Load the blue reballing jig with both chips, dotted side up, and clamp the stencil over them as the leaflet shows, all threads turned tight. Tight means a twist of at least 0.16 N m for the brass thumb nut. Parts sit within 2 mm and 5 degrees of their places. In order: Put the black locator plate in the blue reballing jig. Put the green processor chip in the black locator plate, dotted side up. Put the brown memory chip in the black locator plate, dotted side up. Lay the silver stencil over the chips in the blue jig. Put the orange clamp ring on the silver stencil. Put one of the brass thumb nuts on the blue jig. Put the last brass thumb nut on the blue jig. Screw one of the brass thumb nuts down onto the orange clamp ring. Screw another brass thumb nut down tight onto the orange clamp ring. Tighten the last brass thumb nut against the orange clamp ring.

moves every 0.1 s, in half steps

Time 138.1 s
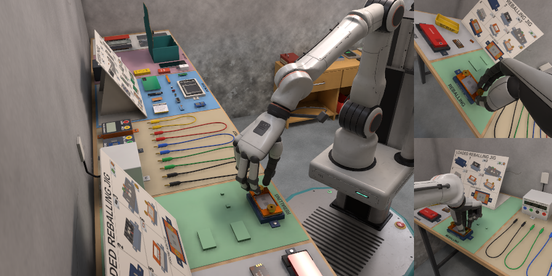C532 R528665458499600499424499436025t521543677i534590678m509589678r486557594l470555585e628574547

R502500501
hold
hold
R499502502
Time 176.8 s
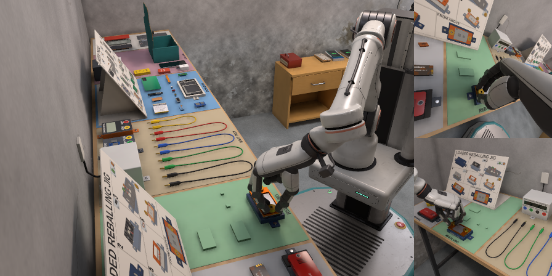C532 R534666436498600499407499537011t520551676i534581677m509586678r486561580l469559572e613578521

R498502504500534500500
R498502504503534499500
R498500504503534499500
R500502504501534498500t508528490m498483492
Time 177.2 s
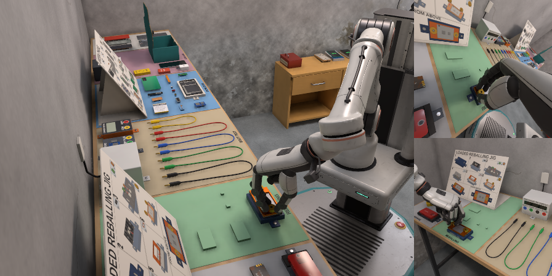C532 R534666436499600500419499559011t520551676i534580677m509587679r486561580l469559572e609581513

R500502504500534500500
R500502504501536498500
R500504504501534498500
R500508504501532498500t503523491i498494498m500487494
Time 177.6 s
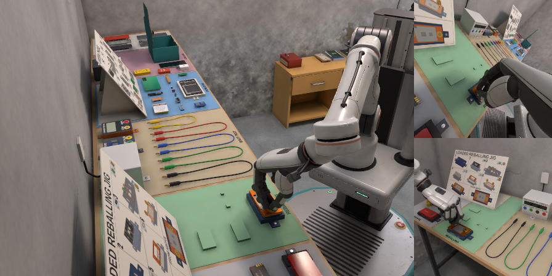C532 R534664436498600500436499577000t522560674i533577675m508584678r486561580l469559572e606585507

R501512503503520499500t502517493
Rt503518493i498495498
R503512504501502498500t503519492i498495498m500486494
hold
Rt504518493
R503508504t503510496i499499499m501491496r500499502l501499502
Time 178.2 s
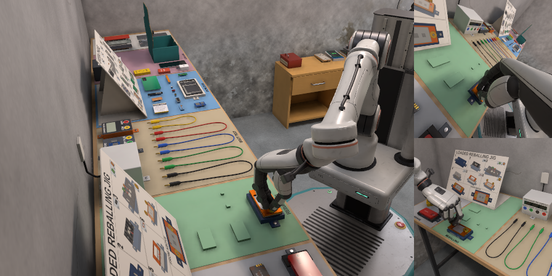C532 R534664436498600500441499580000t521560674i533577675m508585678r486561580l469559572e604587504

R503506504t501495500i500507501m501499498r500499506l501498504
R503502504t501484503i501512503m501504500r500496510l501497510
R503500504t500482503i501512503m500505500r500498511l501498506
R501498503t500481504i501509502m500505501l500499503
